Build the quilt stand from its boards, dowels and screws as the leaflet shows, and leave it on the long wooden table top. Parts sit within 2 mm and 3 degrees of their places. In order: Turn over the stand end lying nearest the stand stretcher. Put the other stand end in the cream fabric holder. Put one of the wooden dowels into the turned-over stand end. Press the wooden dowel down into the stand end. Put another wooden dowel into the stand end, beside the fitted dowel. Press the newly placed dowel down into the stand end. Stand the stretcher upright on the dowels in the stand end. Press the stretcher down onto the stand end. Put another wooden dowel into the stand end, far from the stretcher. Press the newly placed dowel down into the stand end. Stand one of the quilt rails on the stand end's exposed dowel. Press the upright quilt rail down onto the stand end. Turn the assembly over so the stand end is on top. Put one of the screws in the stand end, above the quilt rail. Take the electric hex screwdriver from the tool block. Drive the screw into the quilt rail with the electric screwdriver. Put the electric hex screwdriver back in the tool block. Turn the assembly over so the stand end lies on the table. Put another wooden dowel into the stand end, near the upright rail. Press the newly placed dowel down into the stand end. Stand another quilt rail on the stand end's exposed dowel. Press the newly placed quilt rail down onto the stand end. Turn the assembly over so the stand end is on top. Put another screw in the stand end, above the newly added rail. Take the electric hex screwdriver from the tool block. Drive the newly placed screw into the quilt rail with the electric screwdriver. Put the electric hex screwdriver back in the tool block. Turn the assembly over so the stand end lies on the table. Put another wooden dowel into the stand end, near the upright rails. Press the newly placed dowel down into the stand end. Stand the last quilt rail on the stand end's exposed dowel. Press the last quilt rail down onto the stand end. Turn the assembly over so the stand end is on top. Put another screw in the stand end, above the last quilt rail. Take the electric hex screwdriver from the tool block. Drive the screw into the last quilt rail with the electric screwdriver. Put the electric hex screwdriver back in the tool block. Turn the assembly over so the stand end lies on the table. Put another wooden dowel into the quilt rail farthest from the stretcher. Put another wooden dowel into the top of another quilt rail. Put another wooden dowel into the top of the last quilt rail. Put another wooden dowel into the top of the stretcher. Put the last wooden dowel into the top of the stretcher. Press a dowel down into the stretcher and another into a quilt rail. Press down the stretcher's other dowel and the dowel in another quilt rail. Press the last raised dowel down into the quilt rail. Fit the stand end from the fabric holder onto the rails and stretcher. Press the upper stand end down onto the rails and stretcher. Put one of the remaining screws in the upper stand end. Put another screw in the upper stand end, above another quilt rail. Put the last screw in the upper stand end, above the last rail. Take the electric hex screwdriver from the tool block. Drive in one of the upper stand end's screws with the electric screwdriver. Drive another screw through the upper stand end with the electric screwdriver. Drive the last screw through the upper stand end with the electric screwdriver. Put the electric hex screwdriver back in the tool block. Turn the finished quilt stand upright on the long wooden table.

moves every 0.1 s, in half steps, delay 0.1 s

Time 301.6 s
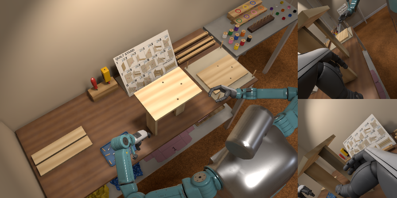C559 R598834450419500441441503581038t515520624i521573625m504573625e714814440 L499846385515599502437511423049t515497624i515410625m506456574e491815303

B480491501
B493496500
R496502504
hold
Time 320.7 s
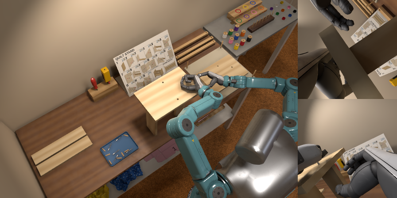C559 R569816464415522453450487585038t515520624i521573625m504573625e693813455 L541799458405519524476501403000t518462606i519447608m507455563e534763374

Lt500501500i500499500
Lt500502500
Lt500502500i499498500
Lt500503500
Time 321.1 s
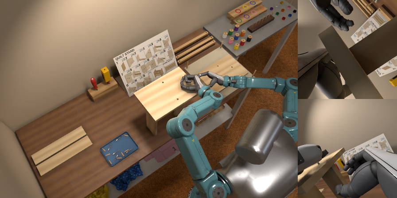C559 R569816464415522453450487585038t515520624i521573625m504573625e693813455 L541800458405519524476501403000t517463606i519446608m507455563e534763374

Lt500506500i499493499m500500502
Lt500506501i499493499m500499504
Lt500502500m500502507
Lm500502508
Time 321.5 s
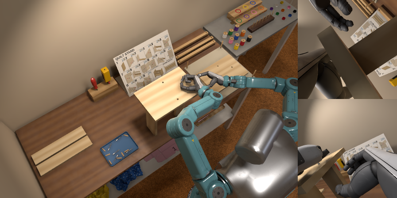C559 R569816464415522453450487585038t515520624i521573625m504573625e693813455 L541800458405519524476501403007t517469607i518438607m507455567e534763374

Li500500501
Lm500500502
Lm500500502
hold
L502498500
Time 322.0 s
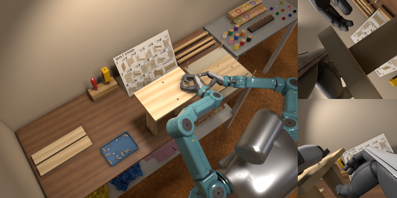C559 R569816464415522453450487585038t515520624i521573625m504573625e693813455 L541800458405519524476501403006t517468606i518438608m507457574e534763374

L508494497
L516490495
L527486494
L531482493
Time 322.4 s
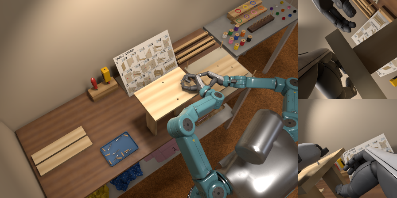C559 R569816464415522453450487585038t515520624i521573625m504573625e693813455 L545797457405519524476501403006t517468606i518438608m507457574e536762374

L521486494
hold
hold
hold
hold
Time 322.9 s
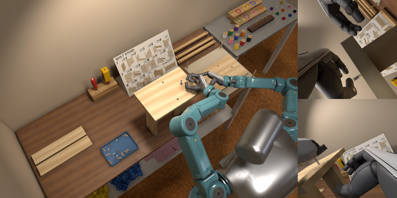C559 R569816464415522453450487585038t515520624i521573625m504573625e693813455 L547796456405519524476501403006t517468606i518438608m507457574e537761374

hold
R510488495502500498500 L500490482501500492500
R523474488506498497500 L497480462502498482500
R536456479509498493500 L495466439504498472500
R542446476511496491500 L494460425503496466500
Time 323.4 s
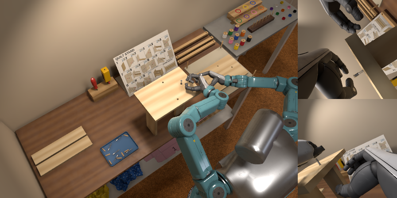C559 R572813462415525453449486585038t515520624i521573625m504573625e698807454 L547794451407527524477504403006t517468606i518438608m507457574e532757369

R549438472511494489500e546414482 L493452413503496460500
R555434471513494487500e553420472 L494450405504494456500
R557430471513496487500 L492448401504494456500
R555430469513494487500 L492446401504494456500
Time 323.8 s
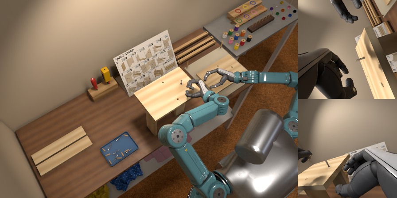C559 R585798456420538454445483582038t515520624i521573625m504573625e708793449 L546783430419555522482514403006t517468606i518438608m507457574e520753354

R555432467513494487500 L492448401504494454500
R555432467513494487500 L490450403504494454500
R555430467513494487500 L488450403502496454500
R555430467513492487500 L486454406502496454500
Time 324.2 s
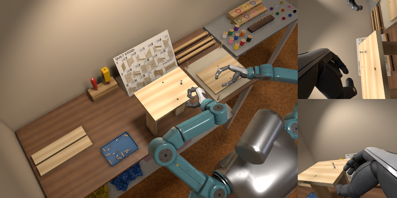C559 R595786450425548455441481578038t515520624i521573625m504573625e715790443 L545775412437574522490521403006t517468606i518438608m507457574e510753336

R555432469513494489500 L466468427504494452500
R552436474513494487500 L444484451504494450500
R545448492515494485500 L422500473502494448500
R535464515517492483500 L411510484503494446500
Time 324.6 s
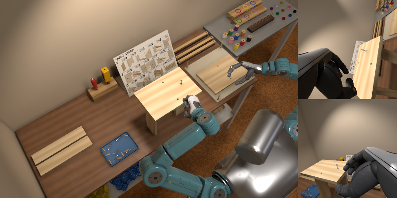C559 R607773444431559457436479574038t515520624i521573625m504573625e718788440 L537770398465591523501525403006t517468606i518438608m507457574e501763320

R522486548522490480500 L409514490505494446500
R512506573526490476500 L409516490505494446500
R507518585526490474500e468476521 L408516492505494446500
R505520585526490474500 L408518492504494448500
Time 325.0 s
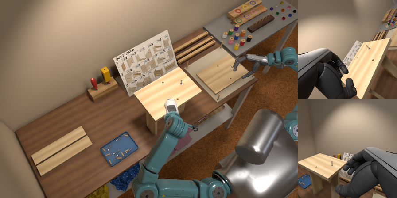C559 R612772455444575464428478565038t515520624i521573625m504573625e713784444 L520773396502597525515525404006t517468606i518438608m507457574e496778307

R506514575524492478500 L420516491506494454500
R505514561520494482500 L437514491505496464500
R504510543515494487500 L456508494502498474500
R502508526511496493500 L472506498501498484500
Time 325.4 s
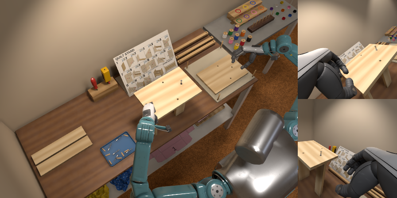C559 R613776471459588474420480557038t515520624i521573625m504573625e707781447 L505776394532590529526521406006t517468606i518438608m507457574e495784302

R501504514 L486504499501498492500
hold
hold
hold
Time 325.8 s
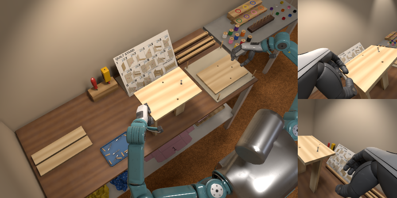C559 R614776473460589476420479556038t515520624i521573625m504573625e706781448 L503776394535589530527521406006t517468606i518438608m507457574e495785301

hold
hold
L502500502
hold
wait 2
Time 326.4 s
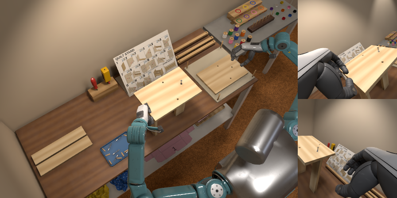C559 R614776473460589476420479556038t515520624i521573625m504573625e706781448 L503776394535589530527521406006t517468606i518438608m507457574e495785301

B502503499
B505510494
R498500500500500498500 B510520488
B515531483
B521540478
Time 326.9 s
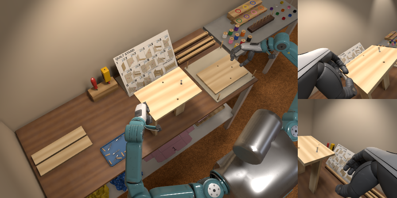C559 R611776472460589477421479558038t515520624i521573625m504573625e701781444 L499776396536589529525521405006t517468606i518438608m507457574e485785304

R494500499 B525547473
B527552470
B529556468
B530557468
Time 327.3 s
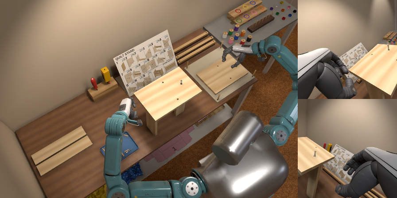C559 R596776470458589481427479565038t515520624i521573625m504573625e685781434 L477776405538589525516521403006t517468606i518438608m507457574e458785314

B530557468
B528554469
B526549472
B522542476
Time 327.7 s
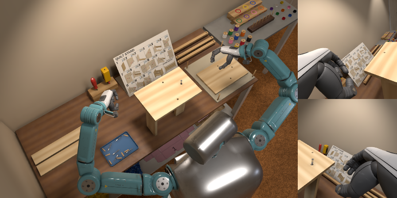C559 R583776469457589485433480571038t515520624i521573625m504573625e667781425 L459776414540589522508521402006t517468606i518438608m507457574e430785327

B518534480
B513525485
B507515491
hold
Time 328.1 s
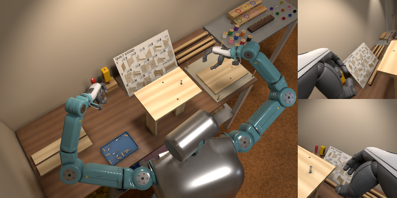C559 R575776469456589487437480575038t515520624i521573625m504573625e658781421 L448776422542589520502521402006t517468606i518438608m507457574e416785334

hold
hold
hold
hold
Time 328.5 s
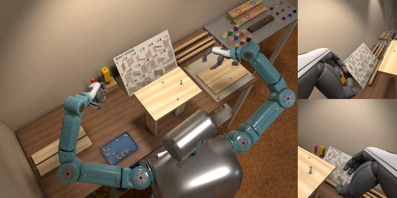C559 R576776469456589487437480575038t515520624i521573625m504573625e658781421 L449776422541589520502521402006t517468606i518438608m507457574e416785334

hold
hold
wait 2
L500502500
R500508500e497512506 L500508500e499512506
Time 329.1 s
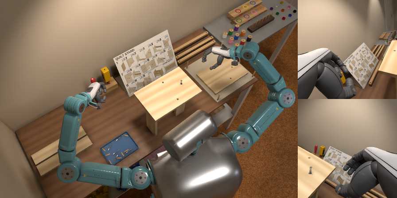C559 R575776469456589487437480575038t515520624i521573625m504573625e658781421 L448776422542589520502521402006t517468606i518438608m507457574e416785334

R500518502e495530512 L500518502e497528512
R500530504e495544516 L500528504e497540516
R498536504e494552518 L500536504e494548518
R500544502e494558518 L500544502e495556516
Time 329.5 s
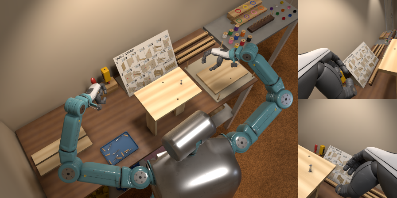C559 R575781469456589487437480575038t515520624i521573625m504573625e657789423 L448781422542589520502521402006t517468606i518438608m507457574e415793337

R500554500498500500500e497564516 L500554500498500500500e493562513
R500562502e499568514 L498560502e493566509
R500558502e499564514 L500556502e493562509
R500548500e499558514 L500548500e493556509
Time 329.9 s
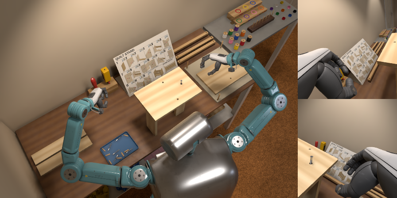C559 R575793470456589487437480575038t515520624i521573625m504573625e657803426 L448792423542589519502520402006t517468606i518438608m507457574e414806339

R500542500e497554514 L500544500e493554511
R500544500e497554516 L498544502e493554513
R498550502e497558514 L500550502e493556511
R500550500e497558514 L500550500e493556509
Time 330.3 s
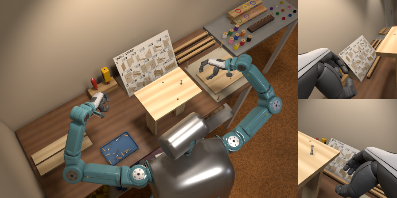C559 R575802470456589487437480575038t515520624i521573625m504573625e657815429 L448802423542589519502520402006t517468606i518438608m507457574e412818341

R500540500e497550514 L500540500e493550511
R500542500e497550512 L500542500e493550511
R500542500e497552514 L500542500e493552513
R500548500e497554514 L500548500e493554511
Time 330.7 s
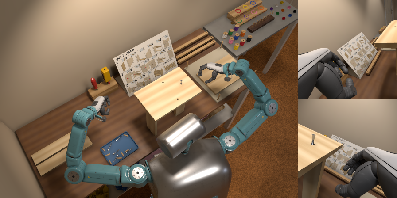C559 R575812470456589487437480575038t515520624i521573625m504573625e656826432 L448812423542589519502520402006t517468606i518438608m507457574e411829343

R500542500e497550514 L500542500e493550511
R500544500e497550514 L500544500e493550511
R500546500e497552514 L500544500e493552511
R500544500e497550514 L500544500e493550511
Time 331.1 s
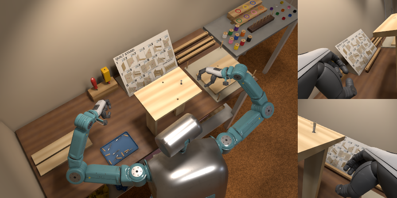C559 R575821470456589487437480575038t515520624i521573625m504573625e656837434 L448821423541589519502520402006t517468606i518438608m507457574e410839346

R502540498e497550514 L500542498e493550511
R500540498e497550514 L502542498e493550513
R500542498e497550516 L502540498e493550513
R500538498e492552519 L502536498e492550519
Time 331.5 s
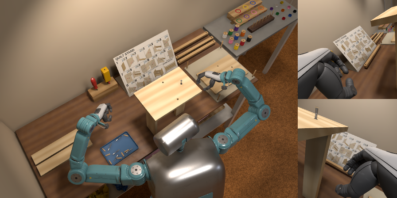C559 R575831470456589487437480575038t515520624i521573625m504573625e655847437 L448831422542589519502520402006t517468606i518438608m507457574e408850348

R500530496e490550523 L500530498e494548526
R500520498e488540523 L500522498e494538524
R502510496502500500500e491526515 L500510496502500500500e496522518
L502502496e499512510
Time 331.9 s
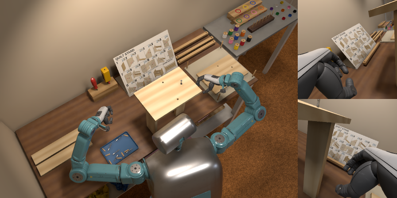C559 R575836469456589487437480575038t515520624i521573625m504573625e653856442 L448836422542589519502520402006t517468606i518438608m507457574e407858353

Le500502500
hold
hold
hold
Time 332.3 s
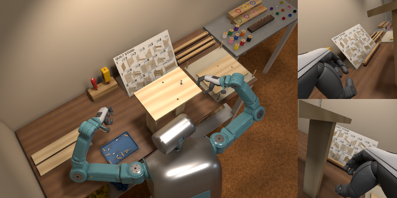C559 R575836469456589488437479575038t515520624i521573625m504573625e653856441 L448836422541589520502521402006t517468606i518438608m507457574e407858353

hold
Lt501503504i499496505m499500504
Lt501513513i498484514m499497518
Lt501527518i500469517m498478541
Lt500537512i504463509m497453545
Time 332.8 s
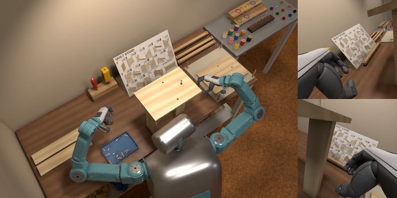C559 R575836469456589487437479575038t515520624i521573625m504573625e653856442 L448836422541589520502521402019t518476615i516427619m506456586e407858353

Lt498528504m498441530
Lt497517499i504488498m500462510
Lt497508499m501479500
hold
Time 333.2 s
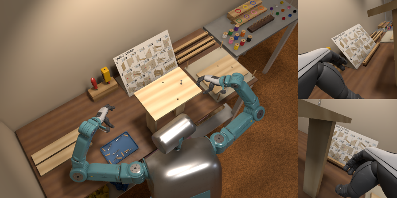C559 R575836469456589487437479575038t515520624i521573625m504573625e653856442 L448836422541589520502521402096t516509624i521395624m504400626e407858353

hold
hold
L495492516504492494500t500498500i500506501m500503500
L491480531509484491500t500493501i500512501m500509500
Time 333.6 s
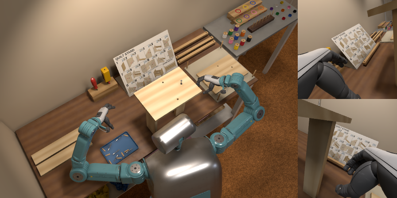C559 R575836469456589487437479575038t515520624i521573625m504573625e653856441 L448836422542589520503521402096t515512623i521395624m504394625e407858353

L486468549515476485500t500488501i500515501m500513500
L483460561520468482500t500485501i500512500m500513500
L480456571524462478500t500488500i500505500m500511500
L479452577526458478500t500495500i500503500m500505500
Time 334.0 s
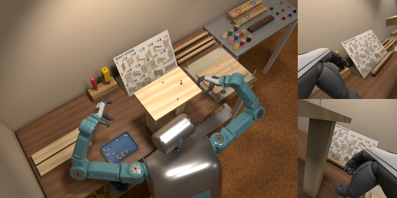C559 R575836469456589487437479575038t515520624i521573625m504573625e653856441 L445828433546580538524530408073t515498624i521412625m504409625e407858358

L479450581526458476500t500496500i500503500
L481448581526458476500t501486500i500510500m500504500
L481450581528458476500t500495500i500502500m500502500
L481452581528458476500t500502500i500498500m500501500
